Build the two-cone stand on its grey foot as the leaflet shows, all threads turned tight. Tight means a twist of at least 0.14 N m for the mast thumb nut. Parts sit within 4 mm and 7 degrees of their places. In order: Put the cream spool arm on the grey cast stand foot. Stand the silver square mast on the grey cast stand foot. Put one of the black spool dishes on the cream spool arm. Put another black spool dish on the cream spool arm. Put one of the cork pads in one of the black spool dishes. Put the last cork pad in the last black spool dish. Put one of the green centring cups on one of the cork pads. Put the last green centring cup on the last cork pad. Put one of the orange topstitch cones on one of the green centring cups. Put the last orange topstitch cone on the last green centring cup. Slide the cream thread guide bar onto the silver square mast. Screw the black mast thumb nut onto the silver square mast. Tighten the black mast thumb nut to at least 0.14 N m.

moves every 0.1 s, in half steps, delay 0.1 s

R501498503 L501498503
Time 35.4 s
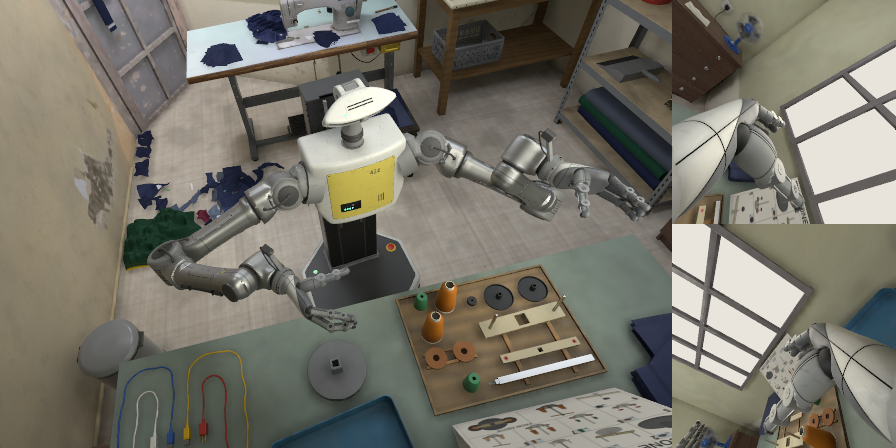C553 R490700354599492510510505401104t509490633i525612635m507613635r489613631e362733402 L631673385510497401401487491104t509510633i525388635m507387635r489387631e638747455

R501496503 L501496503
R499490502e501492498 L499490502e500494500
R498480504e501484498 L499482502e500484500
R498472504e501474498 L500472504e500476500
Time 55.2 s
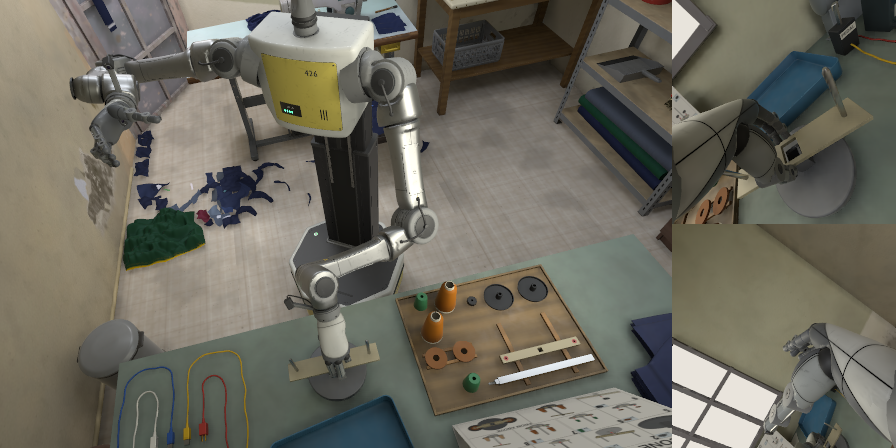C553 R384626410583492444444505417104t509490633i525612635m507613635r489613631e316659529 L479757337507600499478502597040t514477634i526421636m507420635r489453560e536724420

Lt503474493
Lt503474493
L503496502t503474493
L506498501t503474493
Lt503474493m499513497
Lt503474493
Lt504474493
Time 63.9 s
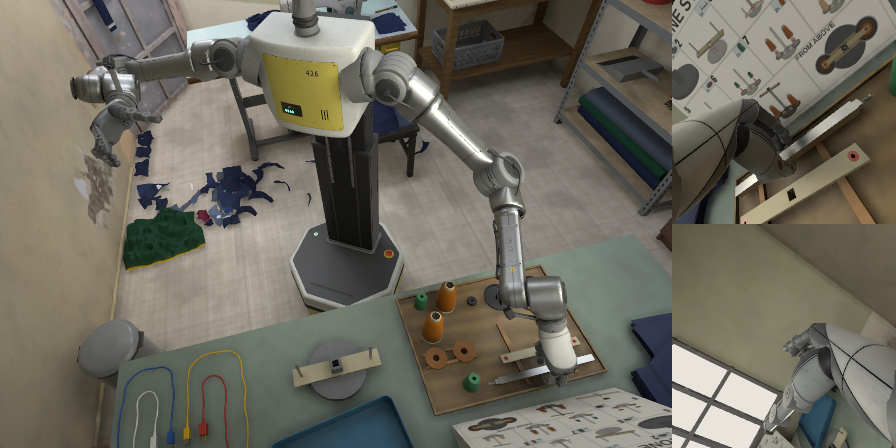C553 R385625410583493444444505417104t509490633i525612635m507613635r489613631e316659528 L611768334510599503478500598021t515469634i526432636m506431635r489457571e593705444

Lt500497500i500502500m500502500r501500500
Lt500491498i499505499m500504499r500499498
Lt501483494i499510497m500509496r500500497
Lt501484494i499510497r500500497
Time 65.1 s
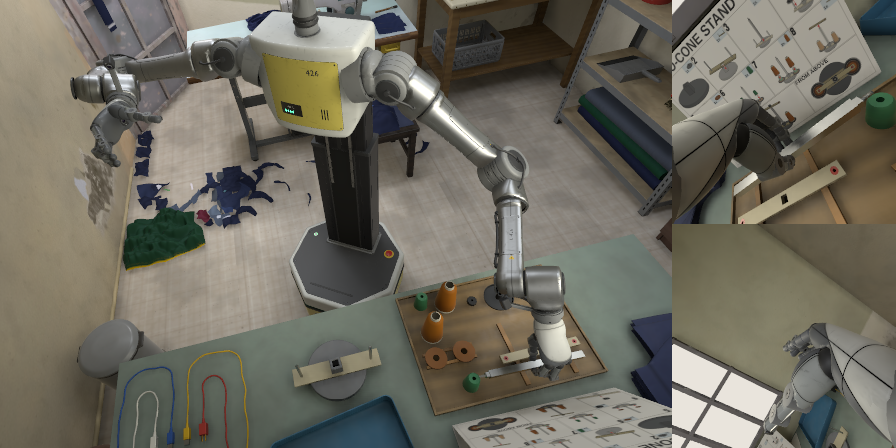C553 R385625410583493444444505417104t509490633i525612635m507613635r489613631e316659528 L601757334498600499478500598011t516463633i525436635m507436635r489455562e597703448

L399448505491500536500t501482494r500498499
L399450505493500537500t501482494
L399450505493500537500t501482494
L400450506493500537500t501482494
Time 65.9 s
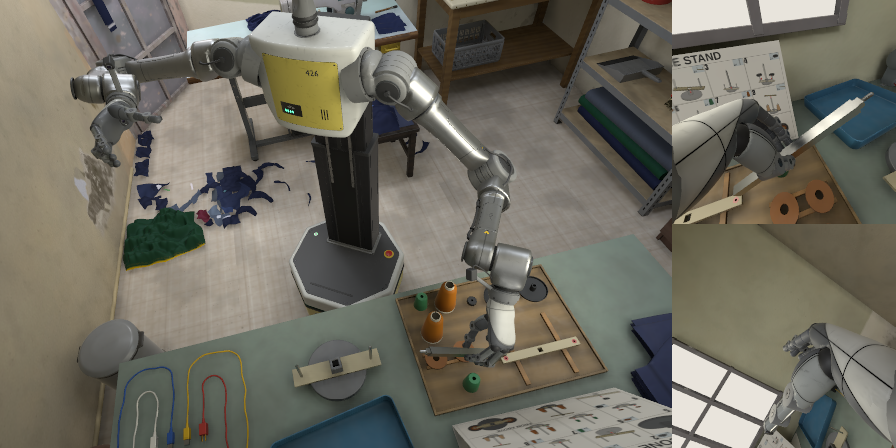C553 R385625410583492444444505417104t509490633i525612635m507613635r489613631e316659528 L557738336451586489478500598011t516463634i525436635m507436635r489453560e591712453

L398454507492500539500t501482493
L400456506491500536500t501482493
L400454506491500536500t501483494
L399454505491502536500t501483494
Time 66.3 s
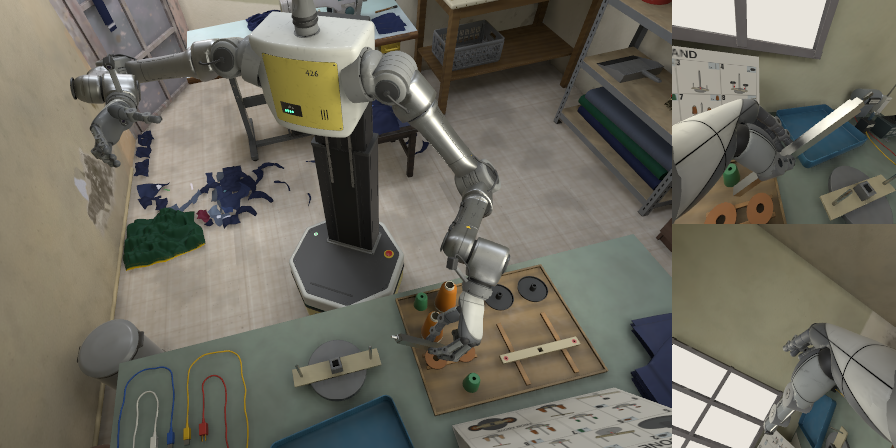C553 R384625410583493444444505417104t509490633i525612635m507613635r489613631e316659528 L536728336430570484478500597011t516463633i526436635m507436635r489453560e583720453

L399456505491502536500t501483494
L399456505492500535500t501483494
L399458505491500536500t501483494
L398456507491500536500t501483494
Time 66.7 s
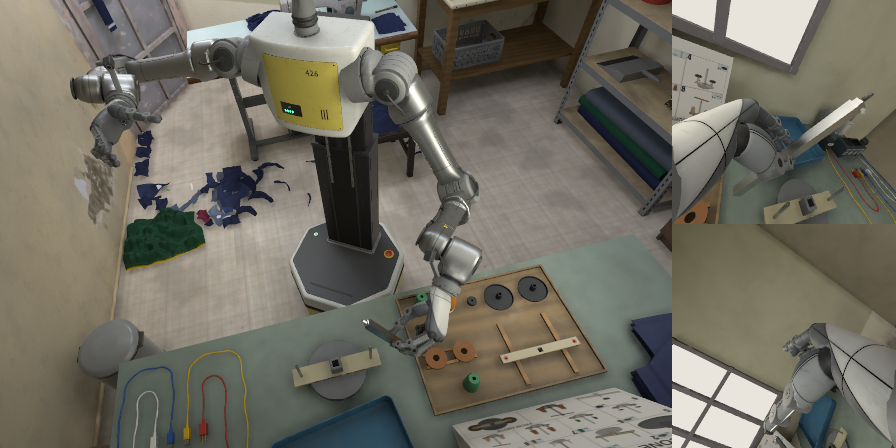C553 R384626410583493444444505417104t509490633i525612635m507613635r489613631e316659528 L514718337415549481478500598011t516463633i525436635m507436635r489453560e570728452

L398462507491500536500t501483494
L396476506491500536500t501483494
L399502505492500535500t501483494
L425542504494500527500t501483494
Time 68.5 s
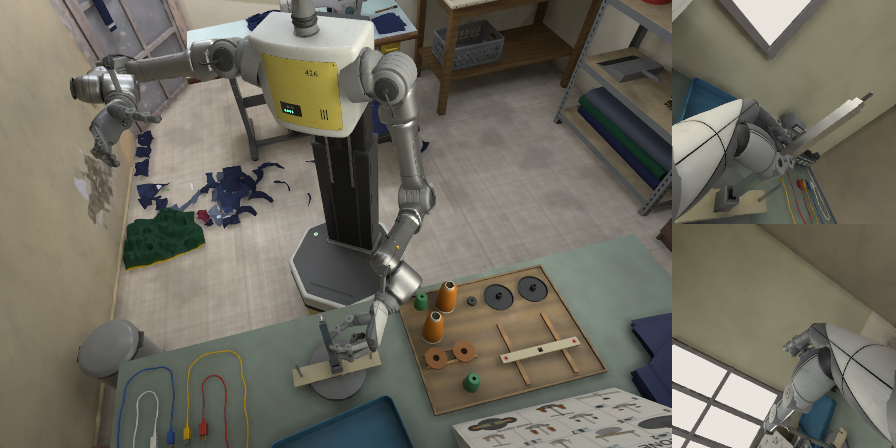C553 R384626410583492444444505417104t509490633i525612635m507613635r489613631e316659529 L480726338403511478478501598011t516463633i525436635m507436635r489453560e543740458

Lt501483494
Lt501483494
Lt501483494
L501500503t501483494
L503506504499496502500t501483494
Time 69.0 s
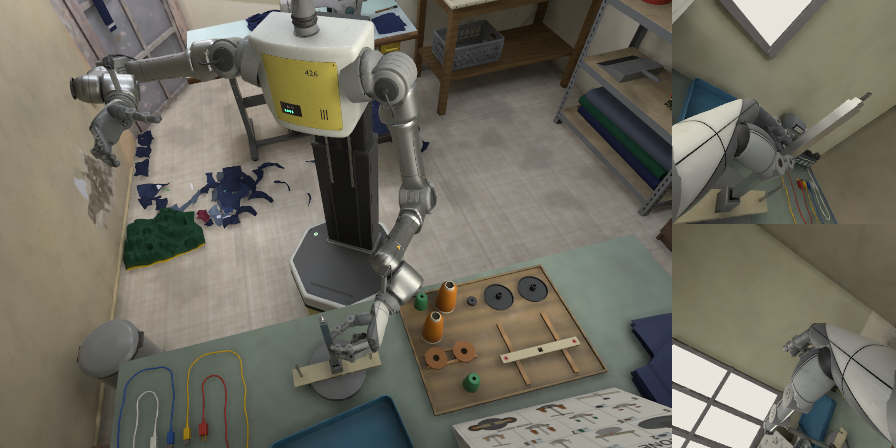C553 R384626410583492444444505417104t509490633i525612635m507613635r489613631e316659529 L481726338403511478478501598011t516463633i525436635m506436635r489453560e543740458

L503512504501494503500t500483494
L503512504t500483494
L502512501t500483494
L502514501t500483494
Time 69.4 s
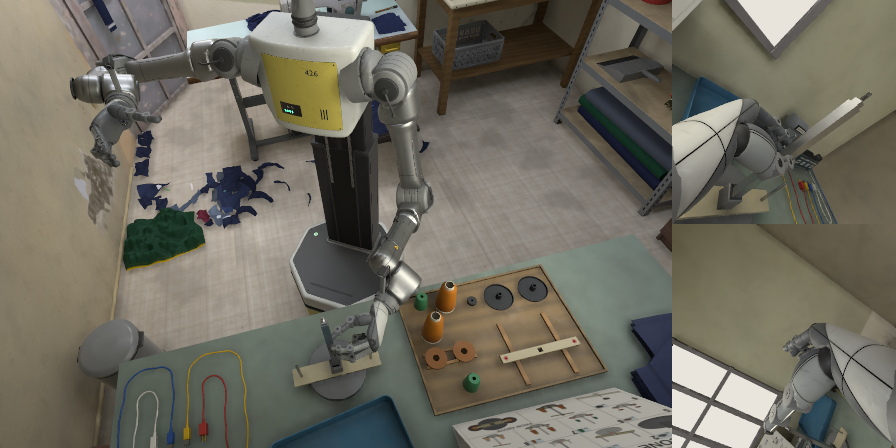C553 R384626410583492444444505417104t509490633i525612635m507613635r489613631e316659529 L481728338404510476475500597011t516463633i525436635m506436635r489453560e541741460

L502516501t500483494
Lt500483494
Lt500483494
Lt500483494
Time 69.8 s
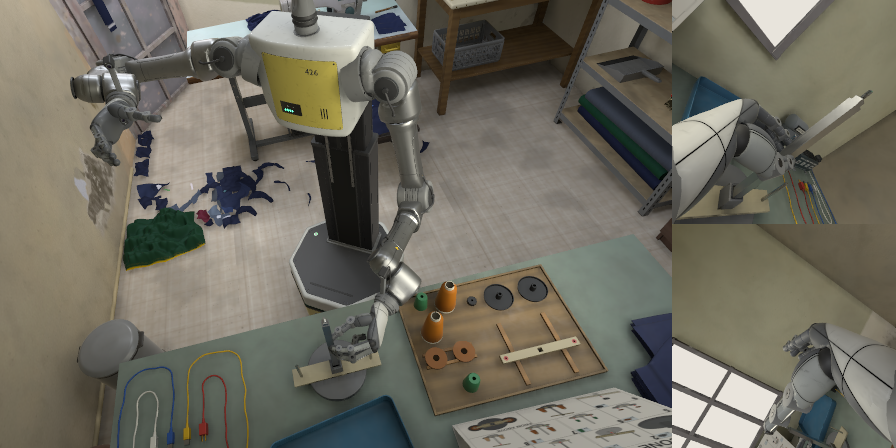C553 R384625411583492444444505417104t509490633i525612635m507613635r489613631e316659528 L481729338404509475475501597010t516463633i526436635m506436635r489453560e542741460

Lt500483494
L501506503t500484494
L501496503t500484494
L501488503t500483494
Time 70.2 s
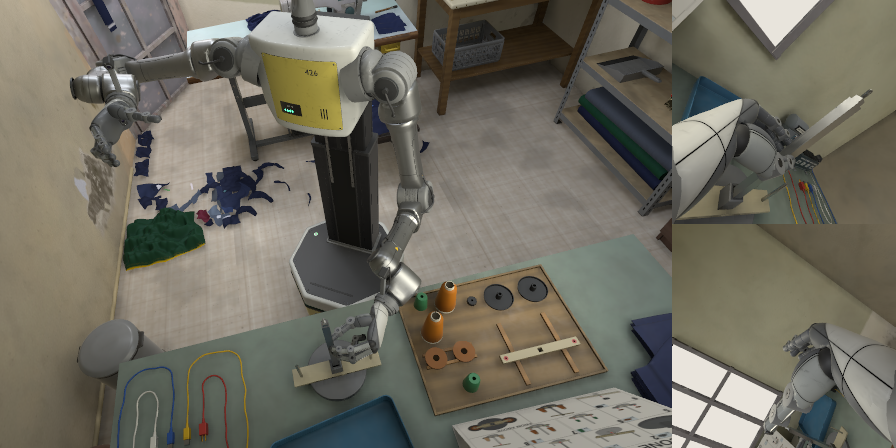C553 R384626410583492444444505417104t509490633i525612635m507613635r489613631e316659528 L481729338404510475475500597011t516463633i526436635m506436635r489453560e542741460

L502480501t500483494
L503478502t500483494m500508496
Lt500483494
L501494503t500483494
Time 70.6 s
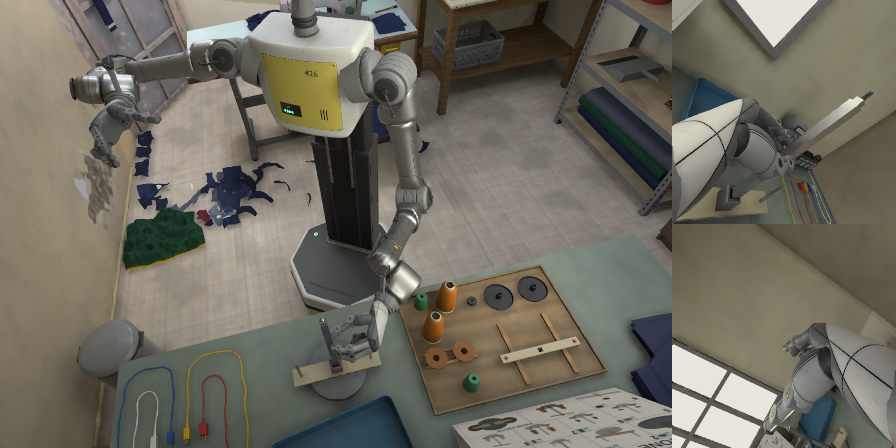C553 R384626410583492444444505417104t509490633i525612635m507613635r489613631e316659528 L481727338404510475475500597011t516463633i525436635m506436635r489453560e541741460

Lt500483494
Lt500483494
Lt500483494
Lt500483494
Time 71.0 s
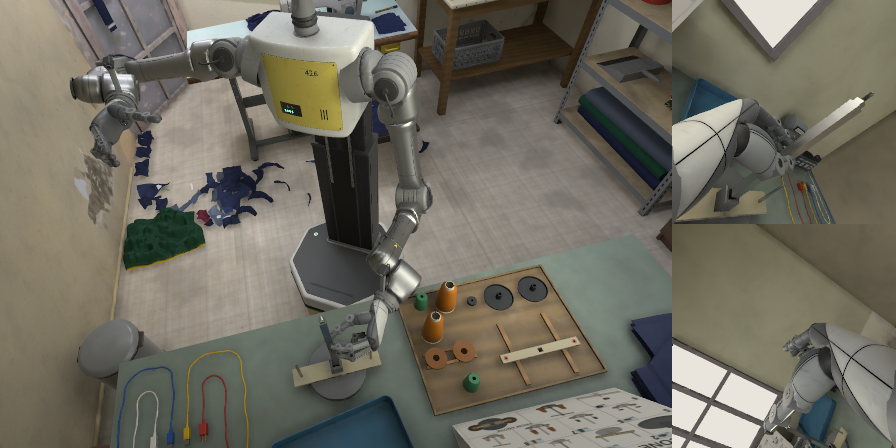C553 R384626410583492444444505417104t509490633i525612635m507613635r489613631e316659529 L481726338404510476475500597011t516463633i525436635m506436635r489453560e541741459

L503500502497500501500t500483494
L503508502496500503500t500483494
L502514501t500483494
L502516501498500503500t500483494
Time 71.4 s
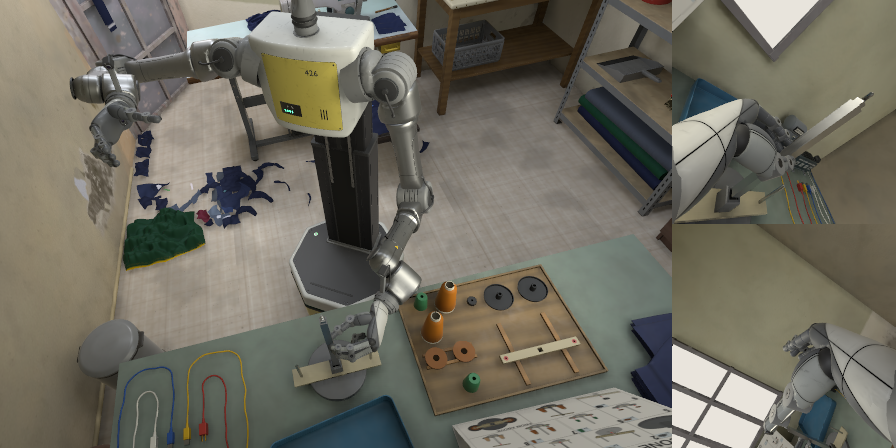C553 R384626410583492444444505417104t509490633i525612635m507613635r489613631e316659529 L481727338403509475475501597011t516463633i525436635m506436635r489453560e542741460

L502516501t499483494
L501516503t499483494
L502510501t499483494
L503504502t499483494
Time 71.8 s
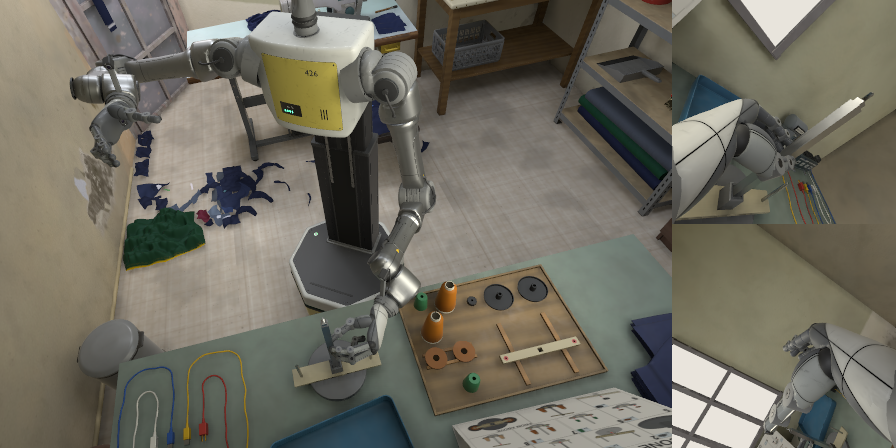C553 R384626410583492444444505417104t509490633i525612635m507613635r489613631e316659529 L481731338403508475475502597011t516463633i525436635m506436635r489453560e543741460

Lt499483494
Lt499483494
Lt499483494
L502508501t499483494
L502528501t499483494
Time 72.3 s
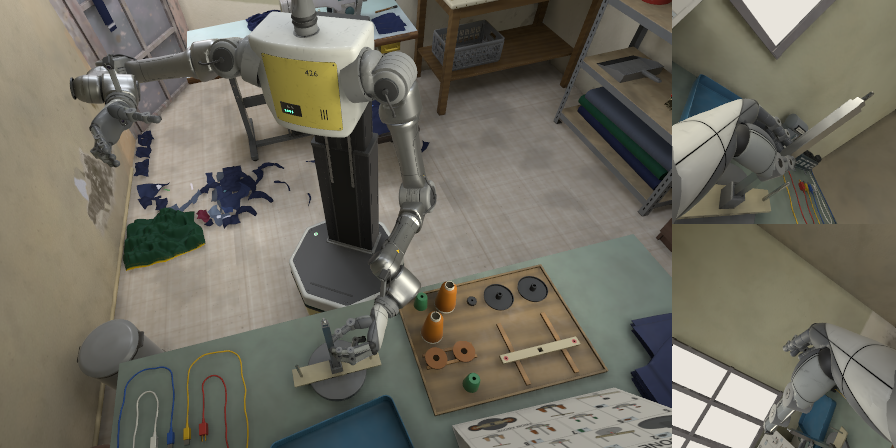C553 R384626410583492444444505417104t509490633i525612635m507613635r489613631e316659529 L481731338403508475475502597011t516463633i525436635m506436635r489453560e544741460

L503536502t499483494
L503532504t499483494m500507497
L503518504t499483494
Lt499483494
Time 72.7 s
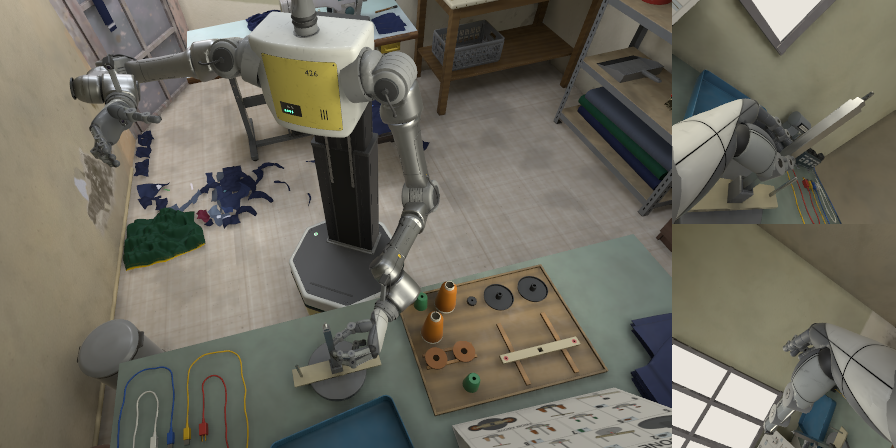C553 R384626410583492444444505417104t509490633i525612635m507613635r489613631e316659529 L481738338403508475475502597011t516463633i525436635m506436635r489453560e546740460

L502500501t499483494
Lt499483494
Lt499483494
L501498503t499485495i499508497
Lt497497500i500494502m499513489r500501500
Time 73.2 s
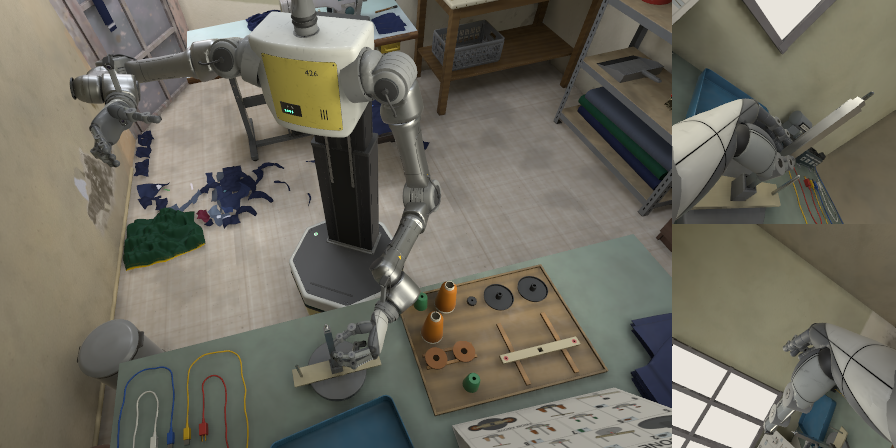C553 R384626410583492444444505417104t509490633i525612635m507613635r489613631e316659529 L481739338403508475475501597011t516463633i525436635m507436635r489453560e547740460

Lt495517503i498475504m499517475r500502503
Lt493536502i495466503m499519457r500501506
L503500504t493540499i492464498m500513456r500500507
Lt496529496i493475495m501505472r500501506
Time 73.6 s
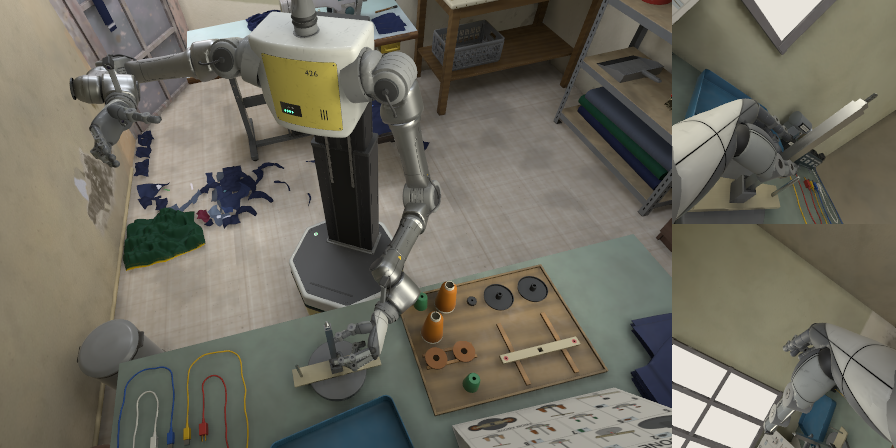C553 R384626410583492444444506417104t509490633i525612635m507613635r489613631e316659529 L481739337403508475475502597033t513481637i523413639m505449613r489455563e547740459

Lt498514497m501500490r500501505
Lm501500494r500502504
Lr500501502
hold
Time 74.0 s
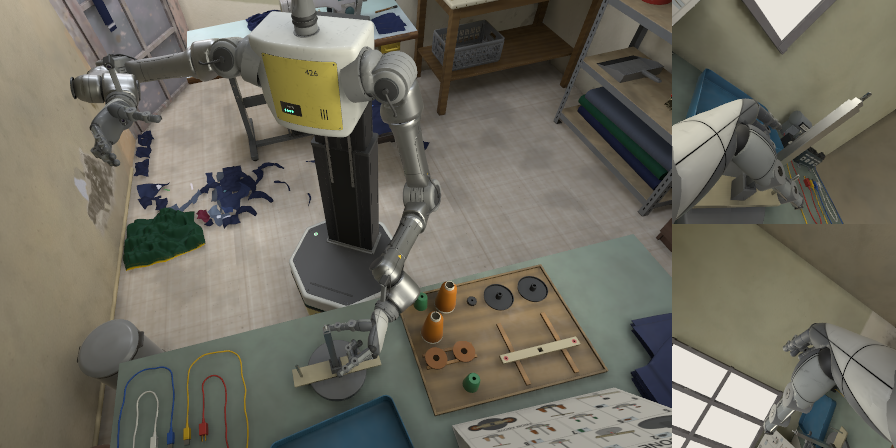C553 R384625411583492444444505417104t509490633i525612635m507613635r489613631e316659529 L481739338403508475475502597072t509510633i517388634m507454583r489456571e547740460

hold
L521492507t501494501i500503501
L543484513t502491501i500507501
L557466516500498500500t502489501i500510501
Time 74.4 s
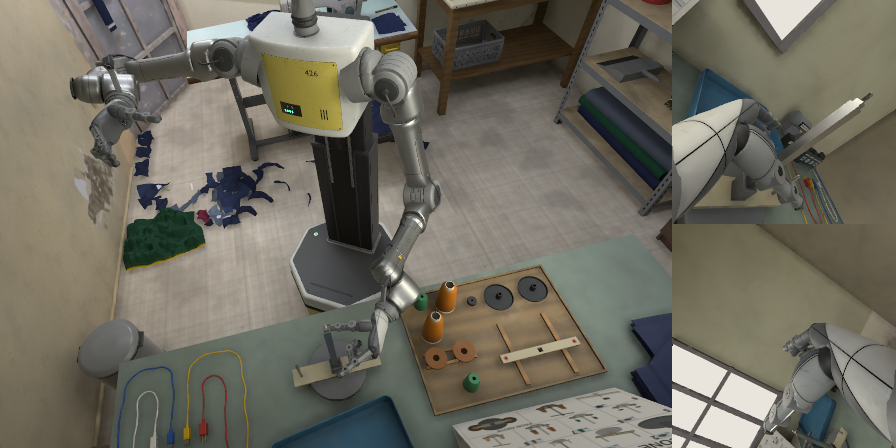C553 R384626410583492444444505417104t509490633i525612635m507613635r489613631e316659529 L482738338403508475475502597071t509509633i517388635m507453580r489457571e548740460

L562452521500496500500t502490500i500510500
L572458535501488494500t502490500i500509500
L585474549505476487500t502491500i500510500
L593490559507470483500t502490500i500510500
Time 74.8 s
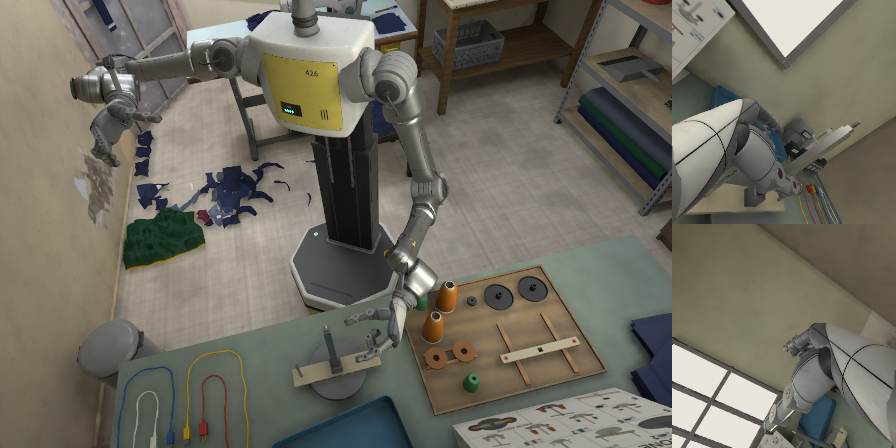C553 R384626410583492444444505417104t509490633i525612635m507613635r489613631e316659529 L495731342405510471471501596051t511494634i517402636m507453580r489457571e553740467

L595500560507468483500t502490500i500511500e473510586
L594508557507468483500t502491500i500511500e501498581
L594510557509468484500t500499500i500503500e516492575
L594508557510468485500t500492499i500509499m500500498r500500498e521488573
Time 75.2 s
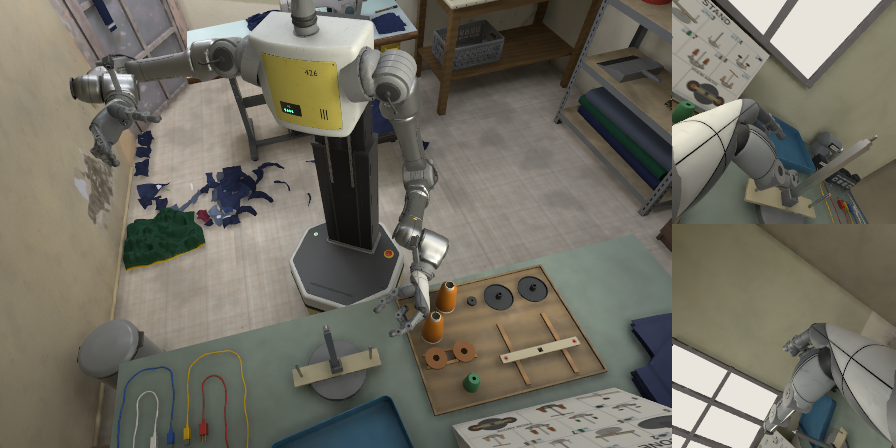C553 R384626410583492444444505417104t509490633i525612635m507613635r489613631e316659528 L515731353415524452451501587032t513483634i517416636m507453580r489457571e548742485

L592508556510468485500t500502500i500502500m500499500r500500499e521486569
L591508558512468486500t500499500m500500501r500500501e526482565
L591508558512468486500t500497500i500504500m500500501r500500501e525480562
L592508556514468487500t500498500i499500500e522478556
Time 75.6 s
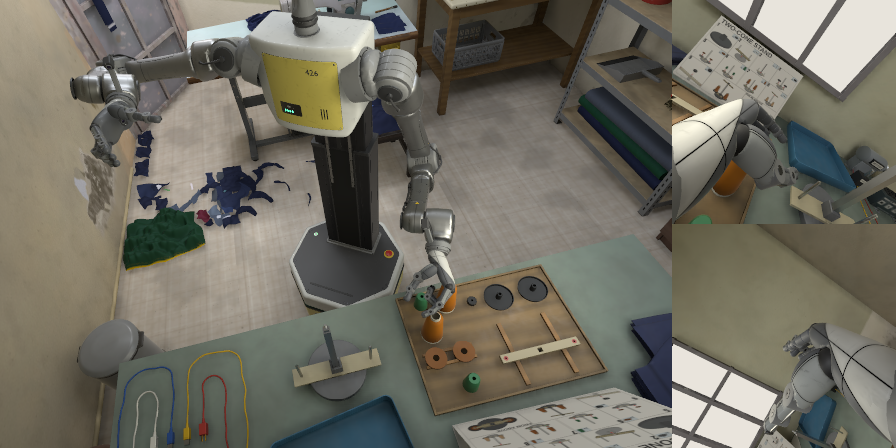C553 R384626410583492444444505417104t509490633i525612635m507613635r489613631e316659528 L535733365432537437433501574028t513481634i517420636m507453580r489457571e553739500

L593508554513468489500e514480549
L593508554515468490500i500497500e516480545
L591510555516468488500e516480541
L592510553517468489500e508484534
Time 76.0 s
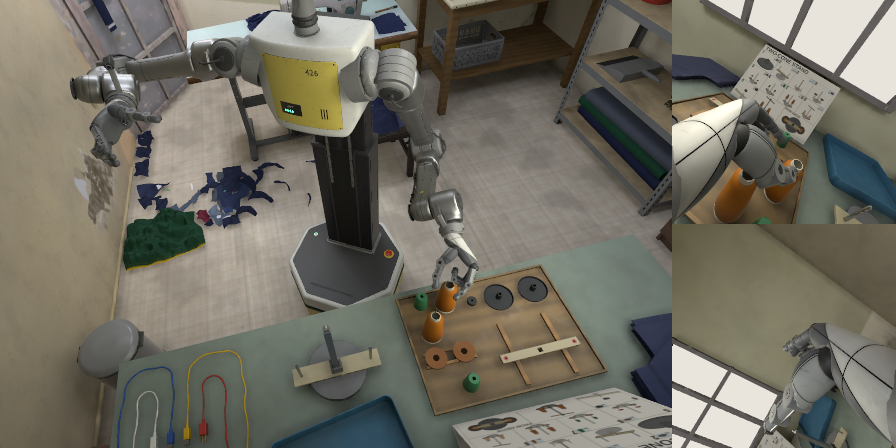C553 R384626410583492444444505417104t509490633i525612635m507613635r489613631e316659528 L552735374448547429419501559025t514478634i516420636m507453580r489456571e557734512

L592510553518468492500e499490527
L592508553517468494500e501490523
L592512553517468494500e526480524
L593518552519468495500e530478519
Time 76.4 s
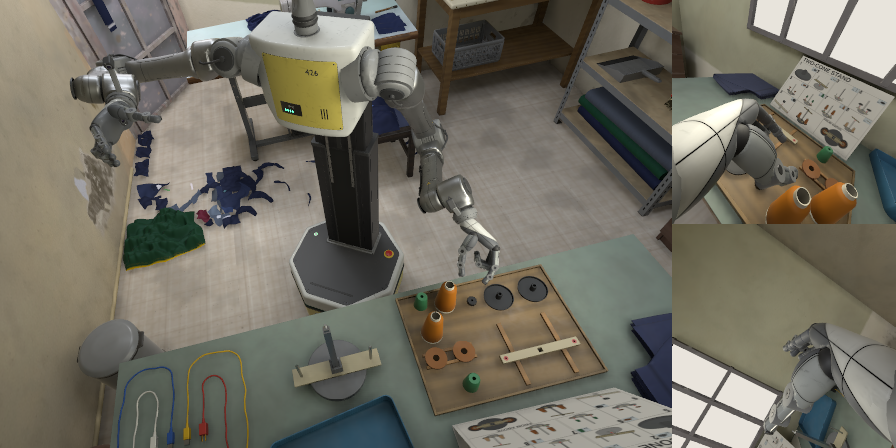C553 R384626410583492444444505417104t509490633i525612635m507613635r489613631e316659528 L572737385468559426408500540026t514479634i516419635m507453580r489456571e559731518

L589528550519468495500e515488510
L577550543516472495500e492500507
L559572533514478496500e481506505
L535578519e493500505
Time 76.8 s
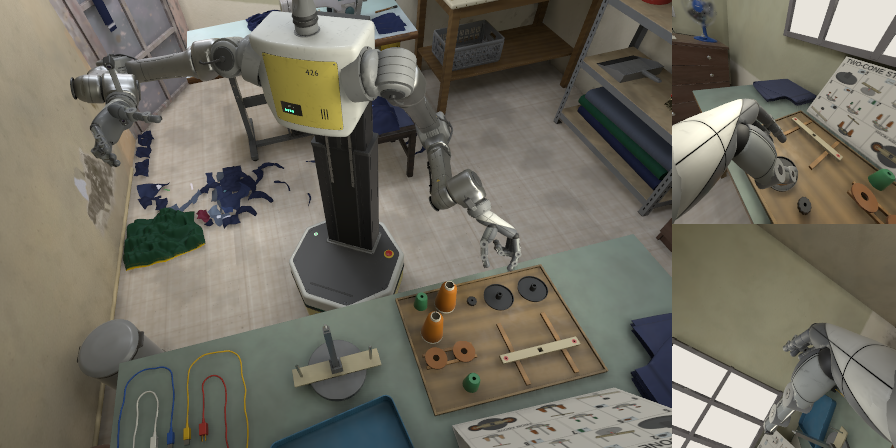C553 R384625410583492444444505417104t509490633i525612635m507613635r489613631e316659528 L592744397488570429401500516026t514479634i516419635m507453580r489457571e562728522

L514570508504494500500e498498503
L504546505e499500502
Le496502500
L501504503
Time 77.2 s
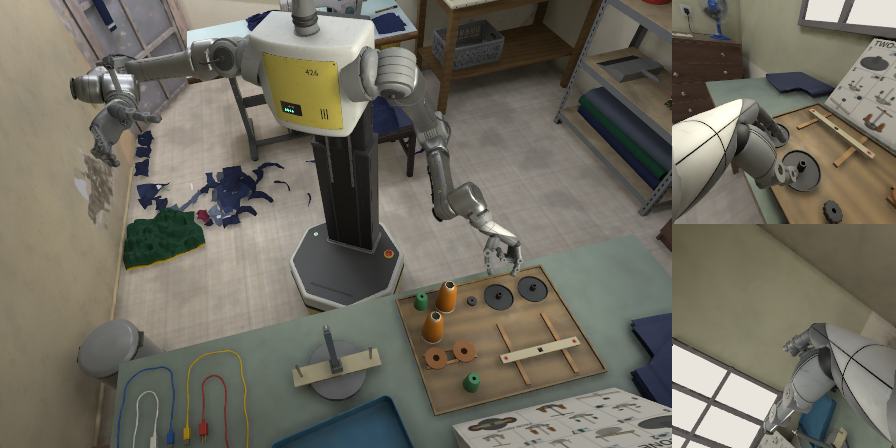C553 R384625410583492444444505417104t509490633i525612635m507613635r489613631e316659528 L597757399493572431401500511026t514479634i516419635m507453580r489457571e561728523

hold
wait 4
L500500500
hold
hold
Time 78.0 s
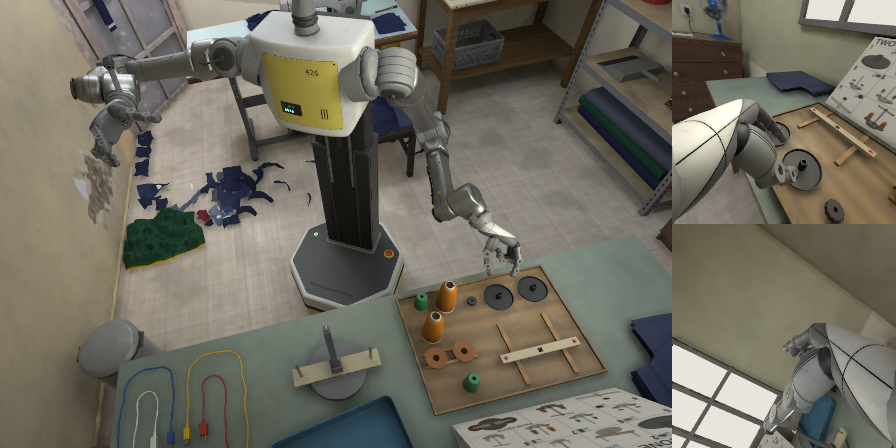C553 R384626410583492444444505417104t509490633i525612635m507613635r489613631e316659528 L597758399493573432401500510026t514479634i516419635m507453580r489457571e561728523

hold
L501514489t501496500i500504500
L499528477t501495500i500505500
L499536470t501495500i500505500
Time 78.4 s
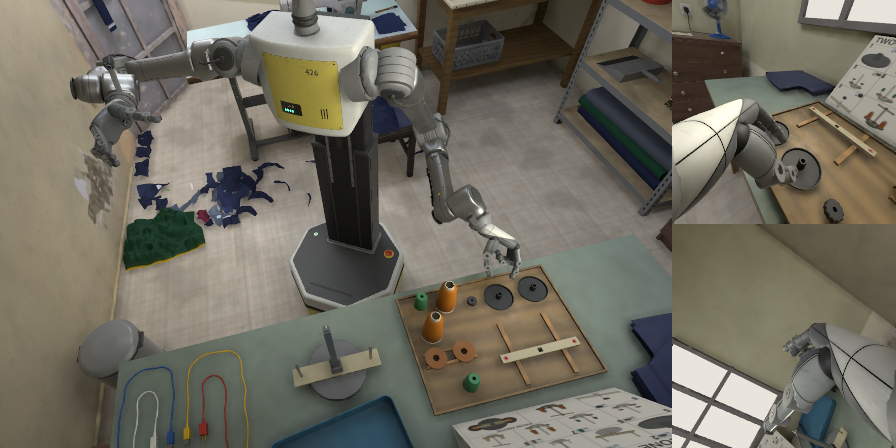C553 R384625410583492444444505417104t509490633i525612635m507613635r489613631e316659528 L597760397493573432401500510023t514477634i517421636m507453580r489457571e560729522

L498536471t501496500i500505500
L497530476t501496500i500505500
L497524480t499500500i500501500e498510478
L500520484t500494499i500507499m500500499r500500499
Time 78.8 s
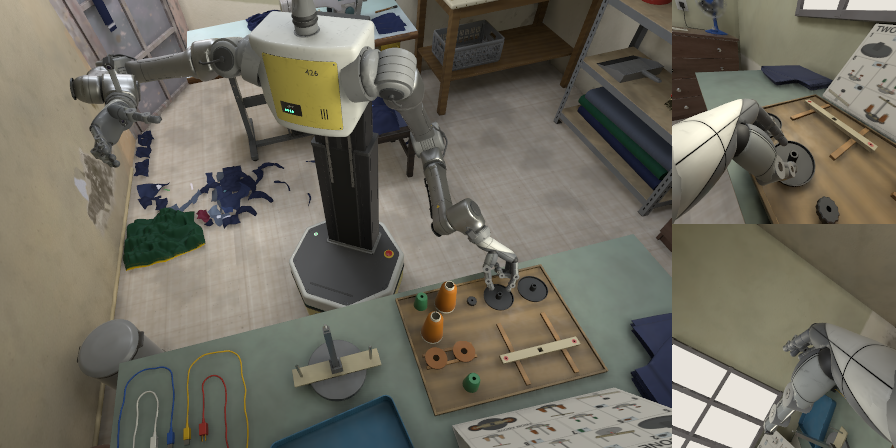C553 R384626410583492444444505417104t509490633i525612635m507613635r489613631e316659528 L596767391493573432401500510015t515472634i517427636m507453580r489457571e557733515

L501516487t500499500i499501500m500500501r500500501
L501508494t500497499i500504499m500500501r500500501
Lt500501500i500498500
Li500499500
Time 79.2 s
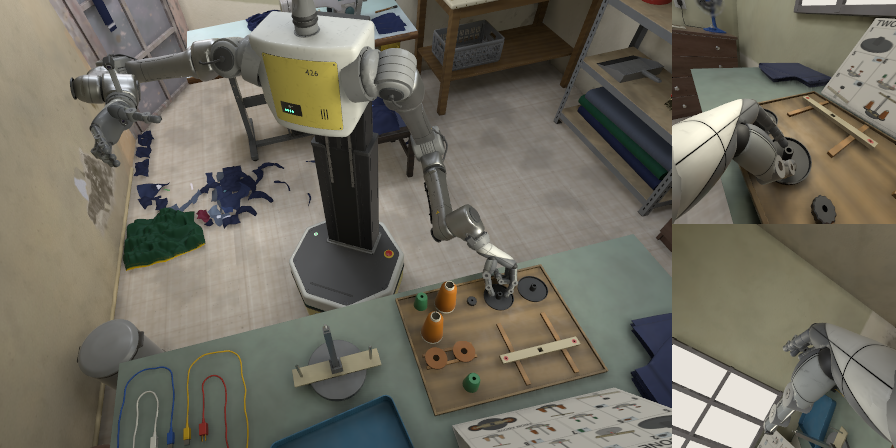C553 R384626410583492444444505417104t509490633i525612635m507613635r489613631e316659528 L596770389493573432401500510011t515469634i517430635m507453580r489457572e557734512

Lt500501501r500500499
L502500501
Lt501497500i500504500
Lt501495500
Lt501495500i500504500
Li500504500
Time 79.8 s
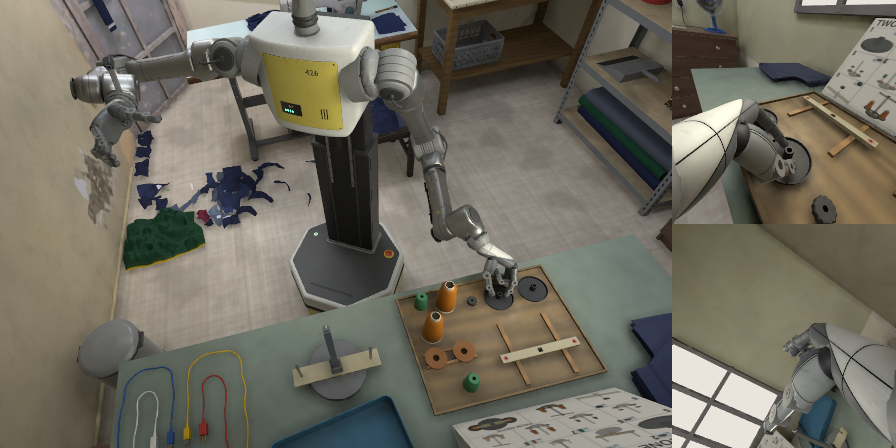C553 R384626410583492444444505417104t509490633i525612635m507613635r489613631e316659528 L596770389493573432401500510009t516468634i517432635m507453581r489457571e557734512

Lt500496500i500504500
Lt501496500i501505500
Lt500498500i500501500
Lt500495498i501505498m500500499
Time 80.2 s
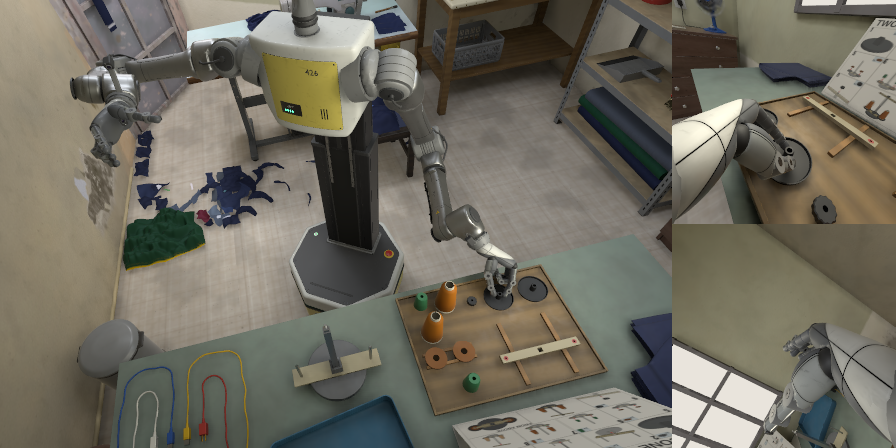C553 R384626410583492444444505417104t509490633i525612635m507613635r489613631e316659528 L596770389493573432401500510003t516464635i517435636m507453581r489457571e557734512

Lt501489496i502511496m500500496r500500497
L502496501t501485495i502515495
L502482501t501486495m500500496r500500497
L502464501t501486496i502515495m500500497r500500497
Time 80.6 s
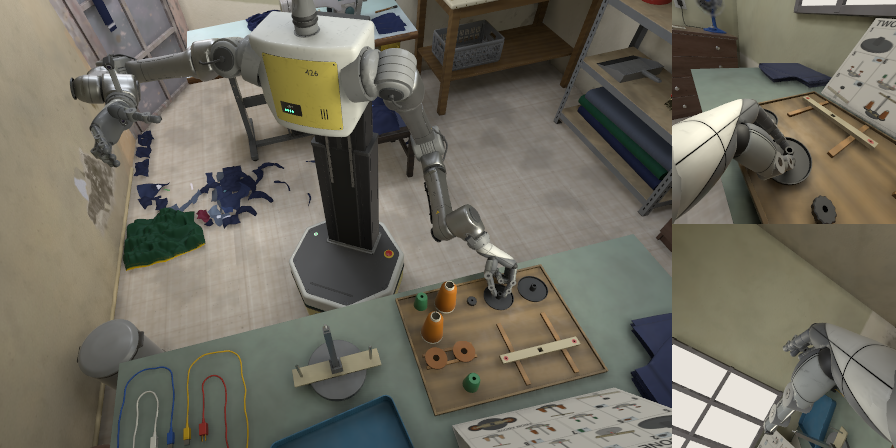C553 R384626410583492444444505417104t509490633i525612635m507613635r489613631e316659528 L596769389493573432401500510001t516463634i517437635m507453577r489456568e557734512

L501440503t501486496m500500497r500500497
L499420502t501486496m500500497r500500497e536484502
L496402500t501485495i502514495m500500497r500499497e545480497
L490394497500502500500t501485495m500500497r500499497e545482489
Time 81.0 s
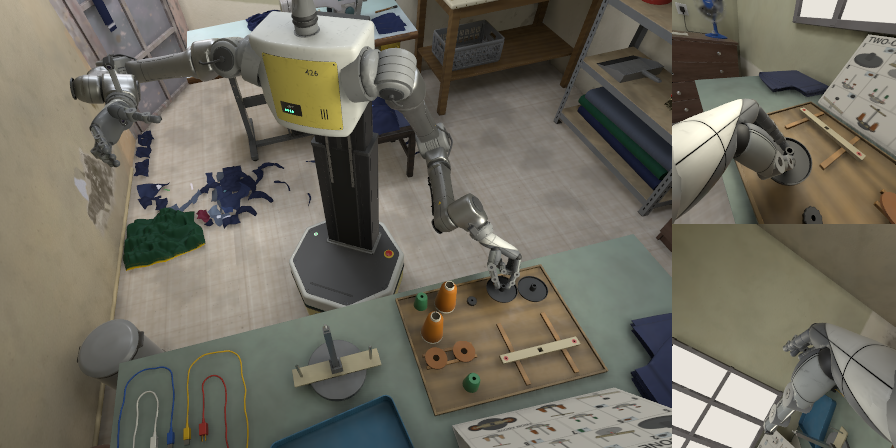C553 R384626410583492444444505417104t509490633i525612635m507613635r489613631e316659528 L596756389493572431401500510002t516463634i517437635m507453573r489456565e561732513

L467400493500504500500t501485495m500500497r500499497e531492478
L441416488500506500500t501485495m500500497r500499498e514504467
L414444482500506500500t501485495m500499497r500499498e490518460
L400470479500506500500t501485495r500499499e471526457
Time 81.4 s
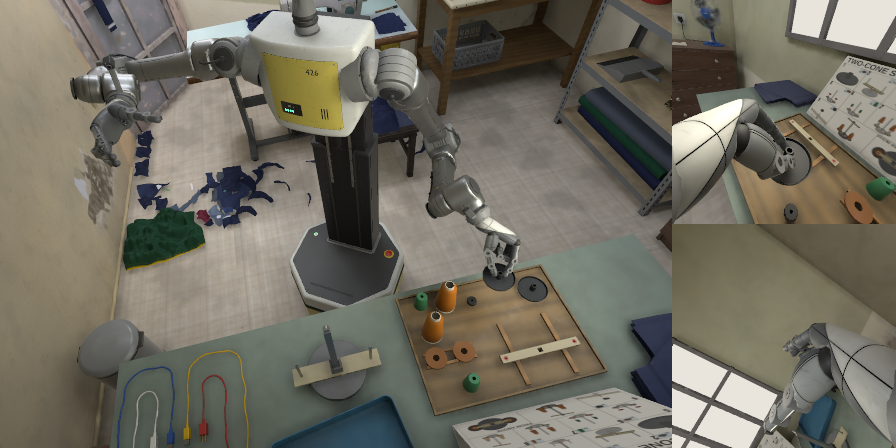C553 R384625410583492444444505417104t509490633i525612635m507613635r489613631e316659528 L589738388492572432401500512002t516463634i517437635m507452570r489455561e568730509

L391490478500508500500t501485495r500499499e460530457
L389498477500510500500t501485495e454530459
L389500477499510502500t501485495e448530457
L391500478499508502500t501485495e445528455
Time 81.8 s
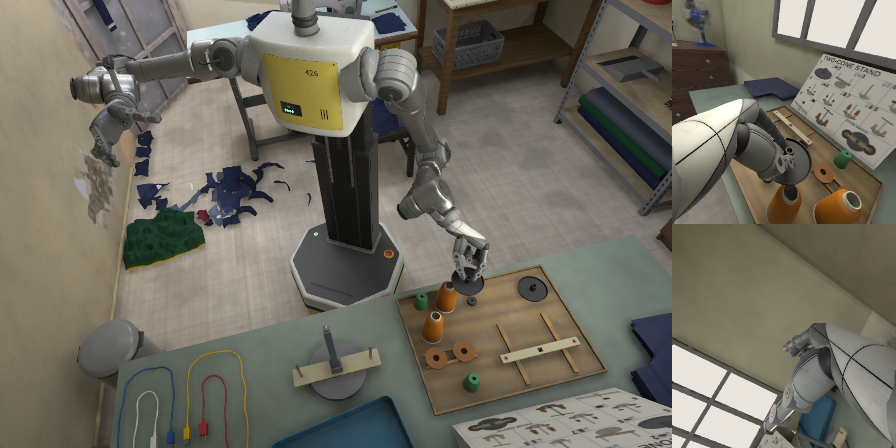C553 R384626410583492444444505417104t509490633i525612635m507613635r489613631e316659528 L565735383488573432402501518002t516463634i517437635m507452568r489454560e560736501

L391500478501508503500t501485495e446526454
L389500477502510501500t501485495e459518450
L389498477500510500500t501485495e476512445
L391500478499510502500t501485495e471510445
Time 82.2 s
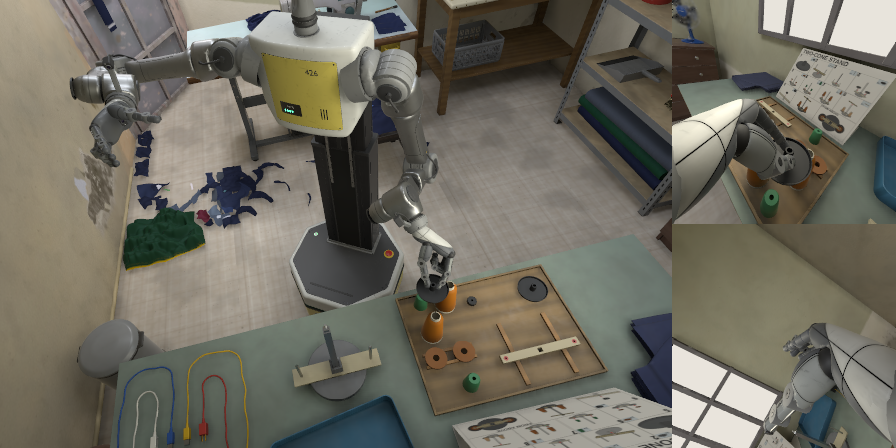C553 R384626410583492444444505417104t509490633i525612635m507613635r489613631e316659528 L541735378485573433403501523002t516463634i517437635m507452568r489454560e550741492

L392500476501510503500t501485495e474508440
L392500476501510503500t501485495e475506434
L394498477500508500500t501485495e462506437
L393500479500508500500t501485495e461504435
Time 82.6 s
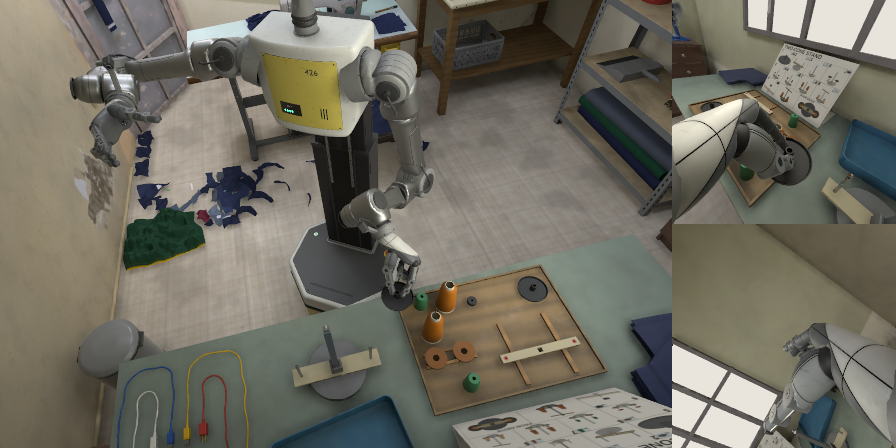C553 R384626410583492444444505417104t509490633i525612635m507613635r489613631e316659528 L518735373480572434404501529002t516463634i517437635m507452568r489454560e544743480

L391498478501510503500t501485495e464500429
L394500477501510503500t501485495e454500435
L394500477502510501500t501485495e436500446
L394498477500508500500t501485495e428496453
